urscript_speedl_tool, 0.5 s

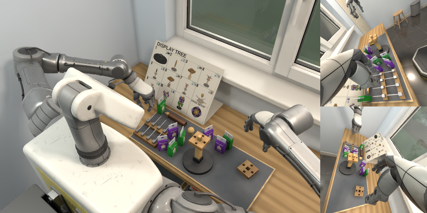R 298 867 664, 0 100 0, -31 0 95, 81, tips 11 2 134, 26 100 135, 7 100 135, -11 44 71. L -113 991 948, 1 100 0, -92 0 38, 10, tips 15 -32 135, 17 -68 136, 7 -47 81, -11 -44 71. Base. Camera 1192, -3 72 69, 100 5 0

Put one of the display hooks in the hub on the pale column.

speedl(in_tool([-0.063, -0.073, -0.049, -0.01, 0.01, 0.22]), a=5) # right
rq_move(54) # right
set_thumb([0.000, 0.000, 0.000]) # right
set_index([0.000, 0.000, 0.000]) # right
set_middle([0.000, 0.000, 0.000]) # right
set_ring([0.000, 0.000, 0.000]) # right
speedl(in_tool([0.025, 0.015, 0.090, -0.01, 0.00, 0.25]), a=5) # left
rq_move(230) # left
set_thumb([0.000, 0.000, 0.000]) # left
set_index([0.000, 0.000, 0.000]) # left
set_middle([0.000, 0.000, 0.000]) # left
set_ring([0.000, 0.000, 0.000]) # left
set_base([0.000, 0.000, 0.000])
